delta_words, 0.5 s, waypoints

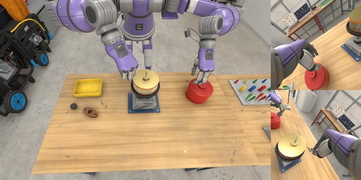R -22 369 324, 0 100 0, 60 0 -80, 0, tips 15 38 124, 17 51 125, 6 45 64, -10 42 56. L 284 462 410, -3 100 0, -4 0 100, 35, tips 15 -23 124, 24 -74 125, 6 -74 125, -10 -40 66. Base. Camera 631, 1 81 59, 100 -1 0

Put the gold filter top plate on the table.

R left 81 down 80 near 43 cw 14t501512496i502488496m500500500r500500501 L left 111 up 63 near 19 tipleft 3 open 8t500506500i500498500m500498500r500500501 B499500500
